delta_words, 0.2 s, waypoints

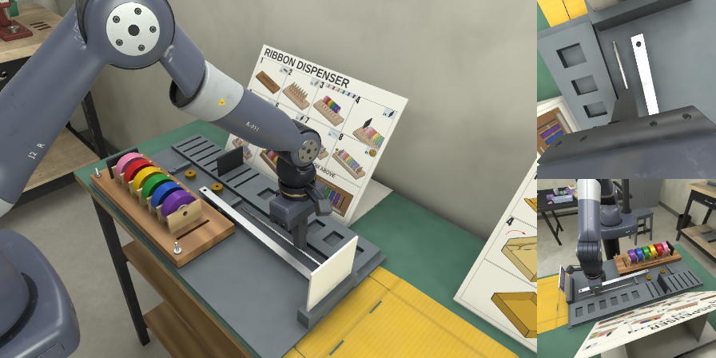R 71 602 570, 9 99 -9, -70 0 -71, 0. Base. Camera 637, 1 61 79, 100 -1 0

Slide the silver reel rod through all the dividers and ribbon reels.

R left 6 up 1 away 4 tipaway 3 cw 1 tipleft 3 open 17 B500500500
